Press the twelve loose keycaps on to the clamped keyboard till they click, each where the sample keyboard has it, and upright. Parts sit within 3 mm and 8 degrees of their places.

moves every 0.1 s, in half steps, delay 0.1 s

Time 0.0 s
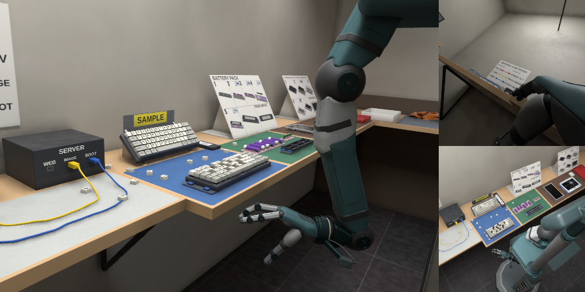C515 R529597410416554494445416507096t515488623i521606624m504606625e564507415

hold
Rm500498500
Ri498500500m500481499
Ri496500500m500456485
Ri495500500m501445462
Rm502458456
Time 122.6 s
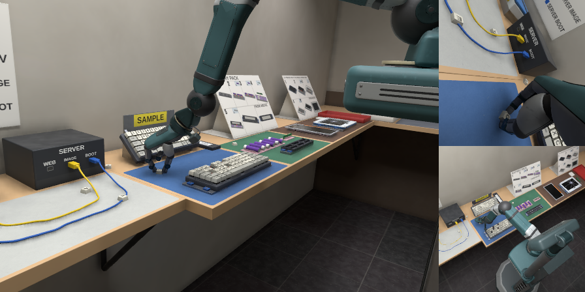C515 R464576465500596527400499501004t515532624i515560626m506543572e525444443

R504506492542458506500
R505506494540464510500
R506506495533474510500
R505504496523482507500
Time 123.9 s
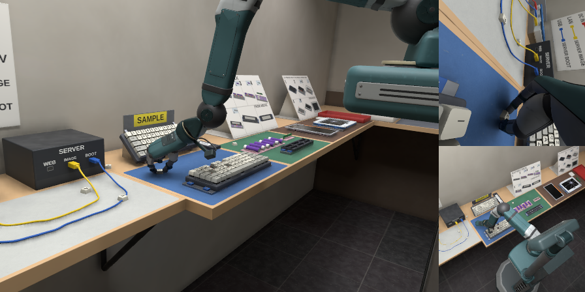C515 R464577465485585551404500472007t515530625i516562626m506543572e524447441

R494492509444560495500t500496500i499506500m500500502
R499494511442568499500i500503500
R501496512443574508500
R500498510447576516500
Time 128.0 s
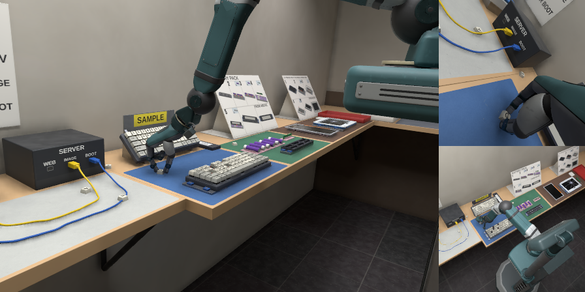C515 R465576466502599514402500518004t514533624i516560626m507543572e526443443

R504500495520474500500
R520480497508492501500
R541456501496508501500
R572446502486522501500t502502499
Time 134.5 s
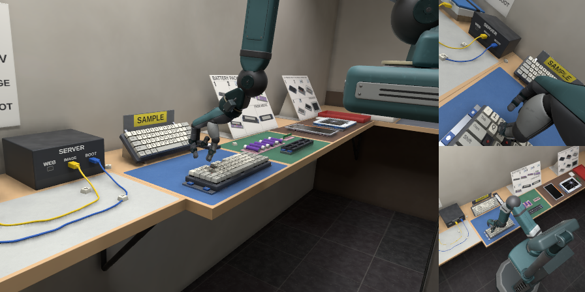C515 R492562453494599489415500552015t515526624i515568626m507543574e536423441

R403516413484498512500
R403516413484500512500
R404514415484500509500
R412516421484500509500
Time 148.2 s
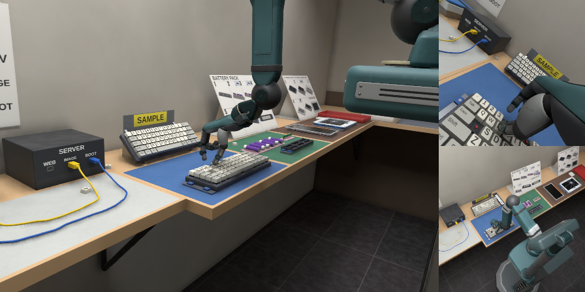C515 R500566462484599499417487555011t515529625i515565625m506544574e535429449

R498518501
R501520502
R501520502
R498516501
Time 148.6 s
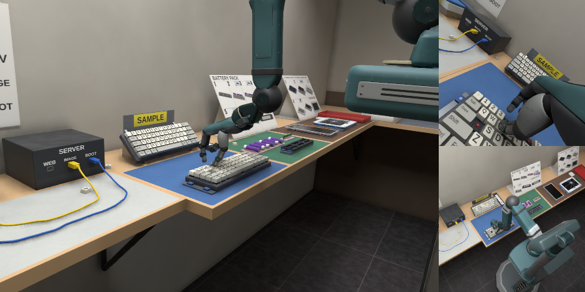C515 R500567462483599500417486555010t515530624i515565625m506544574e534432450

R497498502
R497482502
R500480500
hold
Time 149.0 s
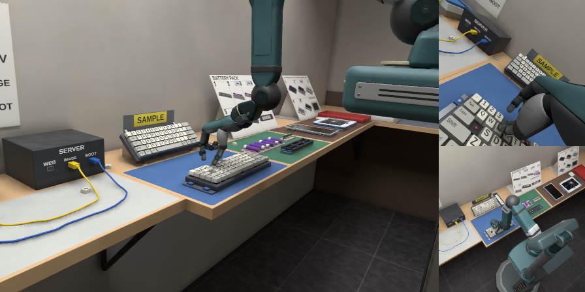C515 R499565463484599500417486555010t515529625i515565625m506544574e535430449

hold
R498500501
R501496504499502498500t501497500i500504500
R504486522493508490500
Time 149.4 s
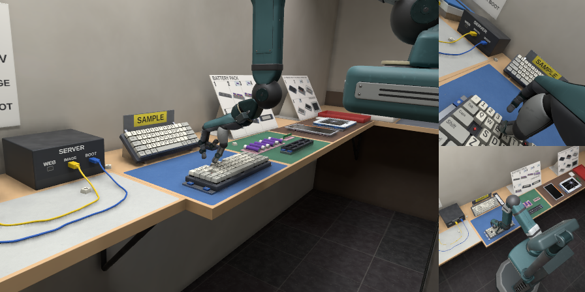C515 R499564462484599500417486555011t515529625i515565625m506544574e536429449

R508476547487514483500t500497500
R515480579488520484500
R525492605493524490500
R530502621498526494500
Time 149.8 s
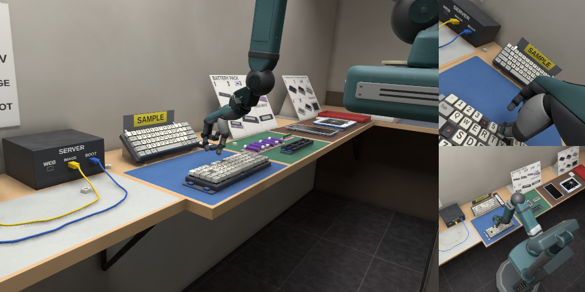C515 R502561474493600494424498565016t515526625i516568625m506544574e542423452

R533508628500526497500
R534510627502526499500
R536512626502524499500
R536510629502524499500
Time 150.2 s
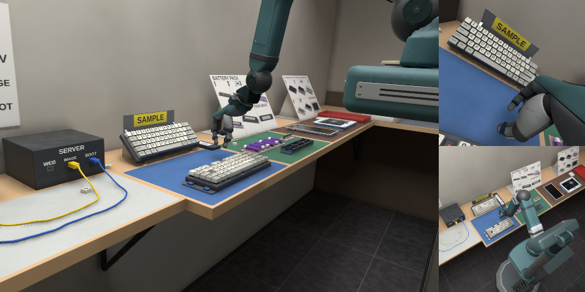C515 R508563501494600494438501578016t515525625i515568625m506544574e549425464

R536510629502522499500
R536510629503520500500
R537510628503518500500
R535510624502518499500
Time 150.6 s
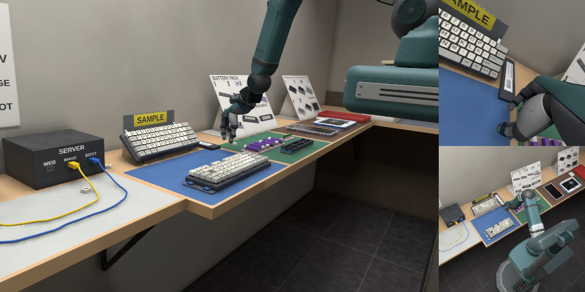C515 R514565528493600496451500587016t515525625i515568625m506544574e556432475

R535512622502516499500
R532514611502514499500
R527518598503512500500
R519526571503508500500
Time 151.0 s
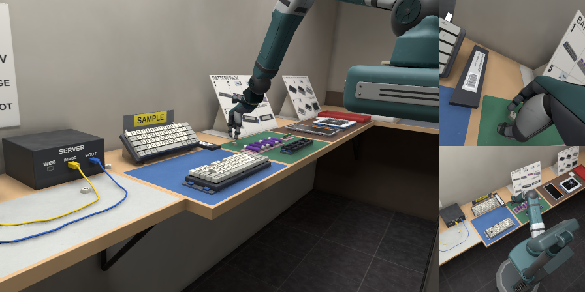C515 R521568552493600496461501592016t515525625i515568625m506544574e562441484

R513534543
R509538521
R505534506
R502520499
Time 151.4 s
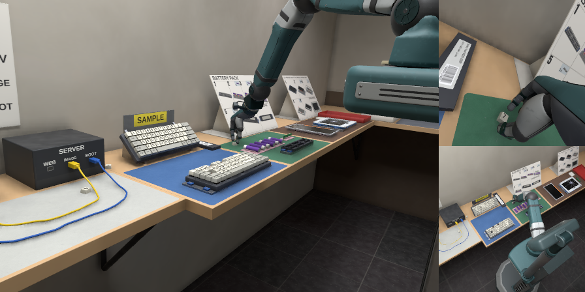C515 R523574561494600497464500593016t515525625i515568625m506544574e564451489

R500506500
hold
hold
R499500498t500507500i500495500
R497500500
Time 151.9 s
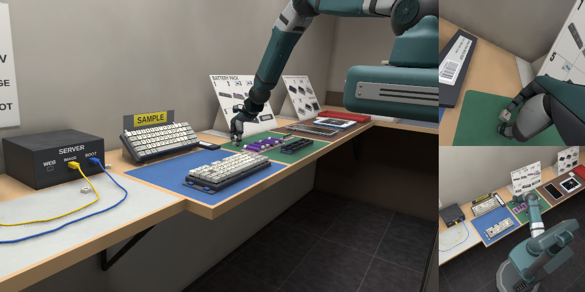C515 R523576561494600498464500593016t515525625i515568625m506544574e564454489

Ri500495500
Rt500506500i500495500
Rt500505500i500495500
Rt500505500i500494500
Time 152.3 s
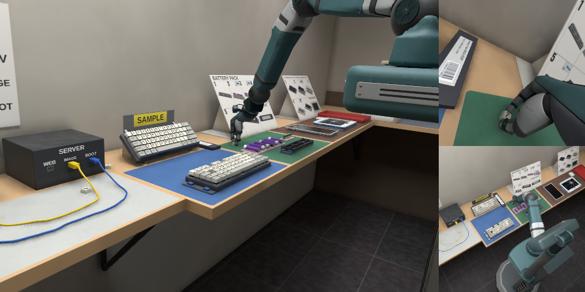C515 R523576561493600498464500593005t515533625i516562626m506544574e563454489

Rt500502499i500497499m500500499
R499498496m500500498
R498480481500498500500
R494462462500496500500i500499499
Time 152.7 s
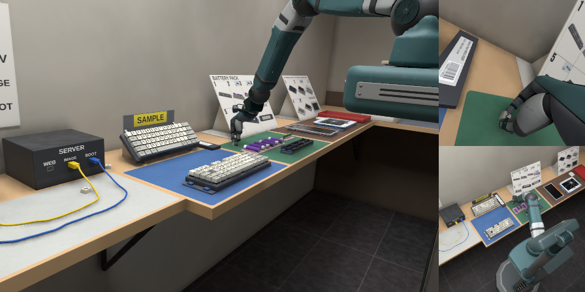C515 R522576560493600498463500593004t515533625i515561626m506544573e563453489

R488460431500492500500
R483468405499488498500
R478478389500484497500
R477484381500482497500
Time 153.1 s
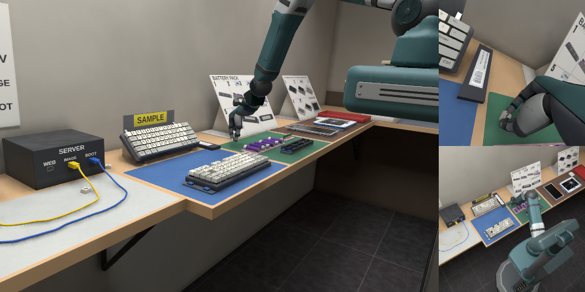C515 R520568544494600498457500590004t515533625i515561625m506544573e561441484

R478486379500480497500
R476486380499480498500
R475486378499480498500
R475488378499478498500
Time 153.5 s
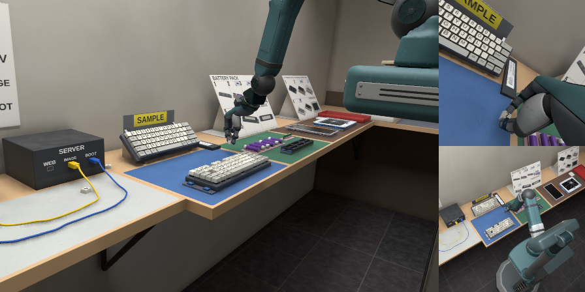C515 R516565522496600498446499584004t515533625i515561625m506544573e556431475

R475488378500476497500
R475488378502474499500
R476488383500474500500
R477492391499476498500
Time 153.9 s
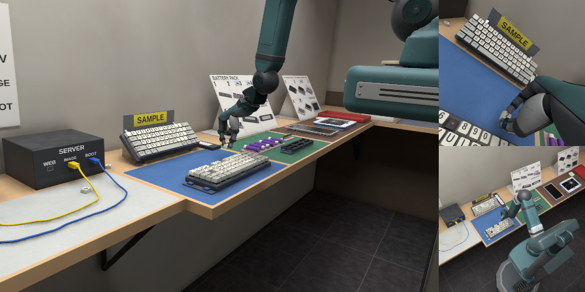C515 R512562493497600498430499572004t515533625i515561625m506544573e550424464

R482500413499480498500
R485506438500486500500
R490506464500492500500
hold
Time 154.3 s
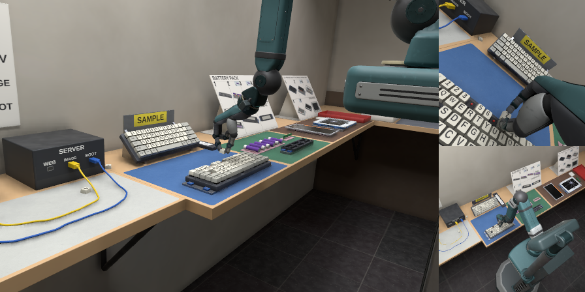C515 R509562477498600498421499562004t515533625i515561625m506544573e545422456

hold
hold
hold
hold
R499512498
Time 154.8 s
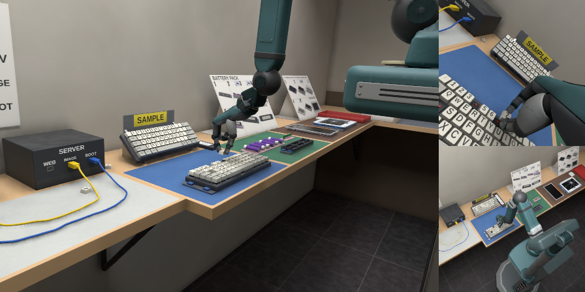C515 R509562476498600498421500561004t515533625i515561625m506544573e545423455

R497522500499500498500
R498524501
R500520500
R502512499
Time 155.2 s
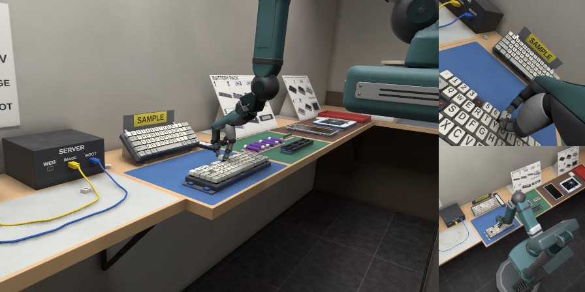C515 R508566476499600497421501561004t515533625i515561625m506544573e543426457

hold
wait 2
Rt500501500i500499500
Rt501500500i500499500
Rt500498500i500502500
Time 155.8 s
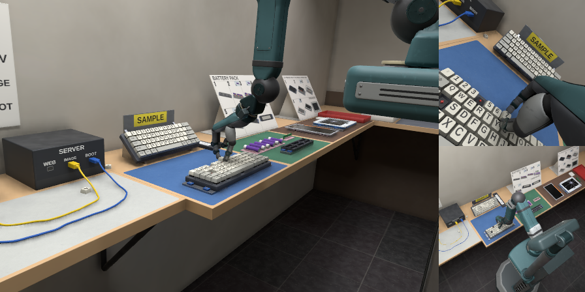C515 R508567476499600497421501561005t515533625i515561625m506544573e542427457

Rt500497500i500504500
hold
Rt500497500i500501500
Ri499500500m500500501
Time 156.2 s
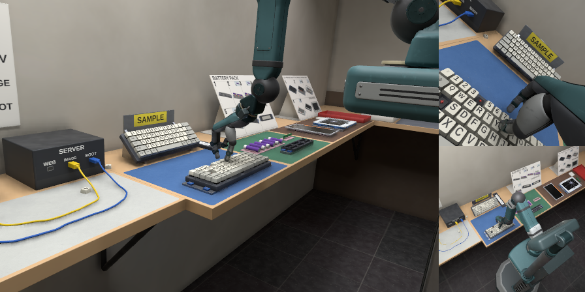C515 R508567476499600497421501561009t515530625i516564625m506544573e542427457

hold
R500496500
R500492500m500500501
R500492500
hold
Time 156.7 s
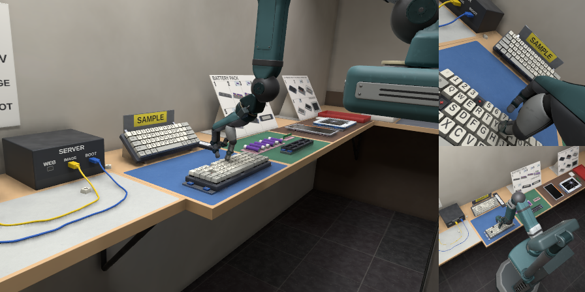C515 R508567476499600497421500561010t515529625i515564625m506544574e542426457

hold
hold
R492496506507500510500i500501500
R487494513513498517500
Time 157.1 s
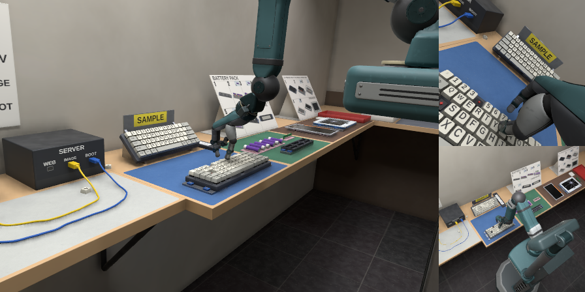C515 R508566476499600497421501561010t515529625i515564625m506544574e543426457

R489498511512498516500
R490502507509500511500
R494508505505500506500
R498514501
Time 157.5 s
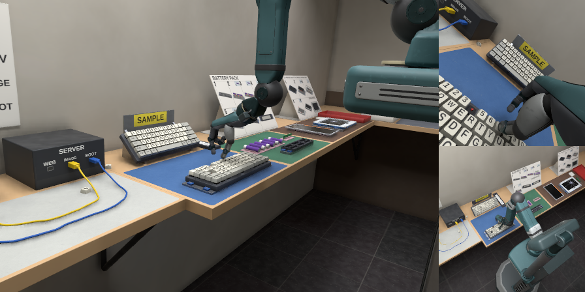C515 R505566479488599506421487560011t515529625i515565625m506544574e541429458

R500518500
R500520500
R498520501
R498516501
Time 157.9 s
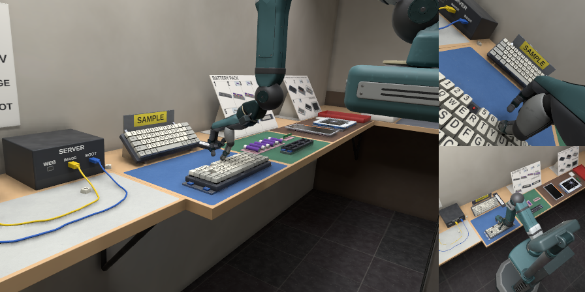C515 R505567478487599506421486560009t515530624i515565625m506544574e540431459

R498498504
R498482504
R500480500
hold
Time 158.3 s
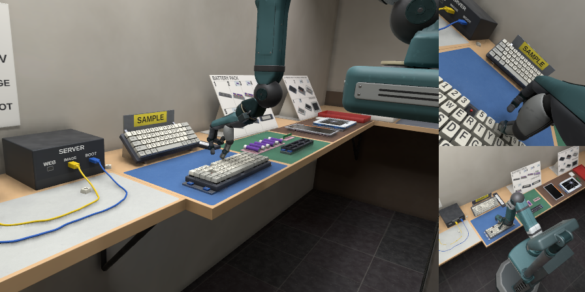C515 R505565479488599506421486560011t515529625i515565625m506544574e541430458

hold
hold
R480486490496492488500t500506500i500495500
R455472474491482479500
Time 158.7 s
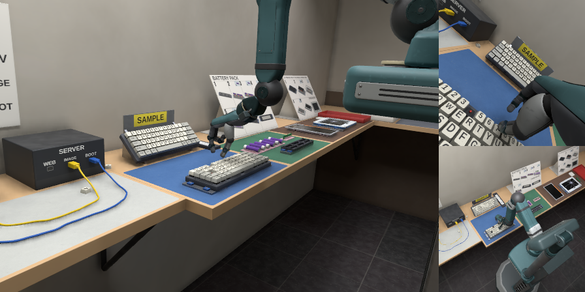C515 R505565478489599506421487560011t515529625i515565625m506544574e541428458

R426476453497470480500t500506500i501495500
R404490437505458484500t500504499i500496499
R391502427511454489500t501512496i502489496m500500498
R389506421512454493500t500504499i500496499m500500499
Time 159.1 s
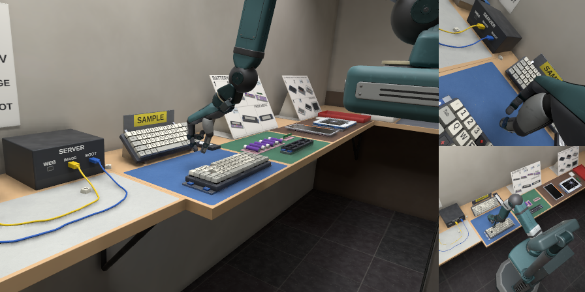C515 R489561468502600506408499538000t515536624i516559625m506544574e539423448

R390508418515454496500t500509497i501492497m500500498
R388508417514456499500t501512495i502489495m500500497
R390510416514458499500i502488495
R391510417514460502500t500497501i499504501m500500502
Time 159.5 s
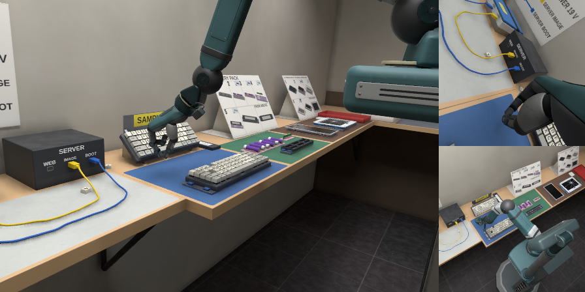C515 R465563452501599517400500506000t515542622i517552623m506544571e530429437

R392510419515462503500t500502500i500499500m500500501
R392510419515464503500t501508497i501493497m500500497
R395512422514466505500i501492497m500500497
R403514426512470506500t500494502i499505502m500500502
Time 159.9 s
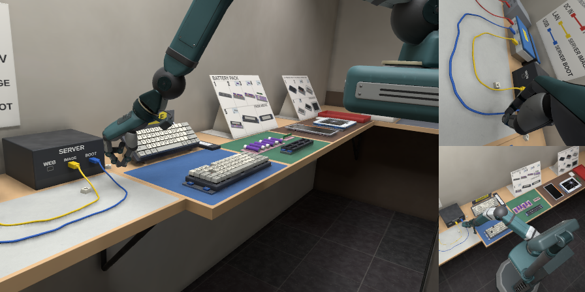C515 R445564438496596526402501481000t515542622i517553623m506544571e523439426

R425520442509478506500t500493502m500499504
R450522461506486505500
R476514478502492503500m500500502
R494506492
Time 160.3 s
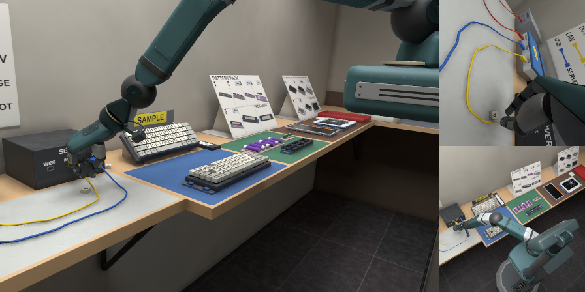C515 R428569426488594532407500464000t515536624i516558625m506543573e518451420

hold
hold
R500498500495506514500
R503496500491512527500
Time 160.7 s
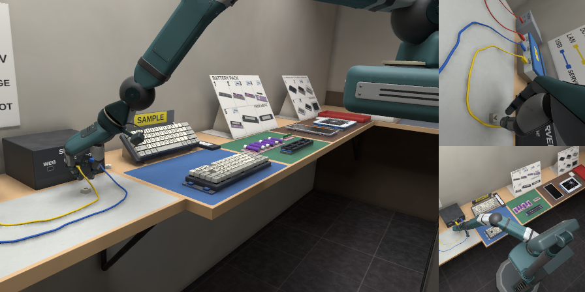C515 R427569425486594532407499464000t515536624i516558625m506544574e518452419

R507494502490512540500
R505496504490512546500
R496512501492508536500
R488528497497502520500
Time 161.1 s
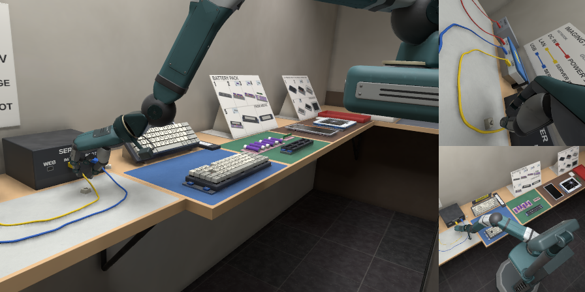C515 R427568425463589526409470473000t515536624i516558625m506544574e518452420

R490532497499500508500
R497526500
R501514502500500500500
R500506500
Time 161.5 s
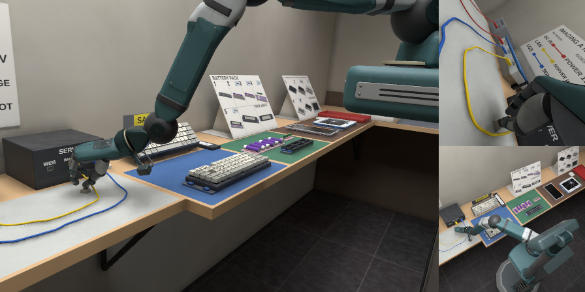C515 R425573425458587526410464474000t515537624i516558625m506544574e517460420

R498504491500498500500
R497504482t501497501
R499504478500496500500
R499504476
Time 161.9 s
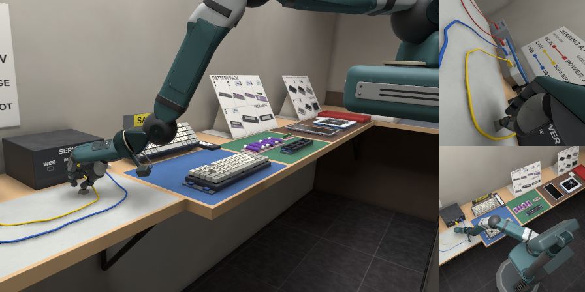C515 R425574423457587525411464473000t513537624i516558625m506544574e516461419

R499504476500496500500t503497501
R499504478
R499504478499496498500t504496501
R499504476
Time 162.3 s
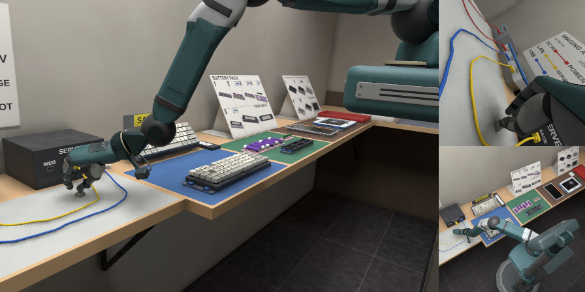C515 R424573418456587524412464471000t513537624i516558625m506544574e516461417

R499504476500496500500t504496502
R499504476502496499500t504496502
R499504476502496499500t505497502
R499506478499496498500
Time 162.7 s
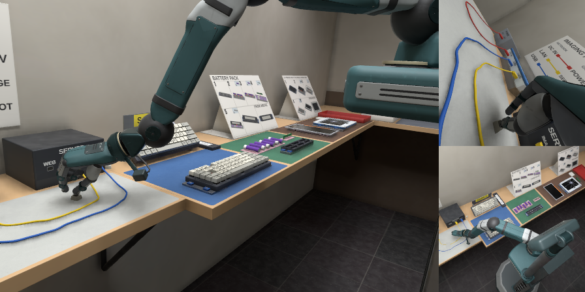C515 R424573413456587523412464468000t513536625i516558625m506544574e516461414

R499506486
R501504492t506497500
R502488496
R500472497500500500500
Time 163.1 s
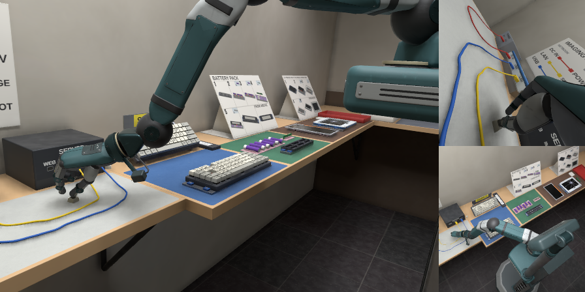C515 R424573411456587523412465467000t516536625i516558625m506544574e516461413

R499474498t500499500
Rt497502499
R500498500t496502499
hold
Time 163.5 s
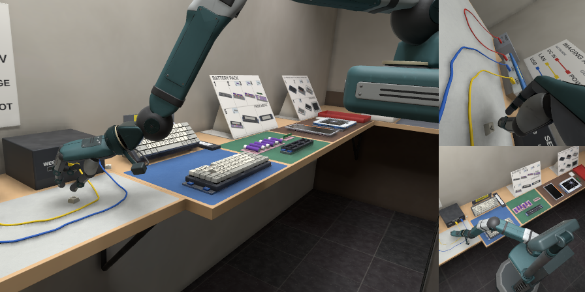C515 R424569411456587523413464467002t517534624i516558625m506544574e517457413

R501498502499502498500t498494500i499507500
R501498504490508490500t499490500i499510500
R502498509478516481500t500491500
R504498512468524474500
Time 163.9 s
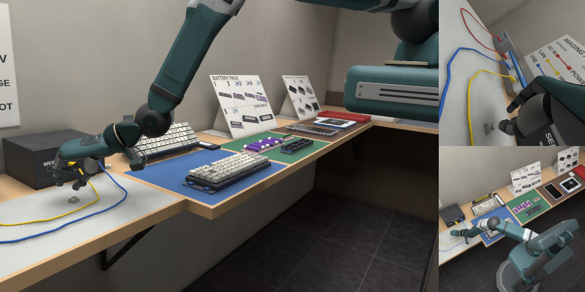C515 R424569411459589521411466470008t515530624i515563625m506544574e517456413

R505496516460534470500
R505496519457540470500
R506498518458544474500
R507500515460544480500
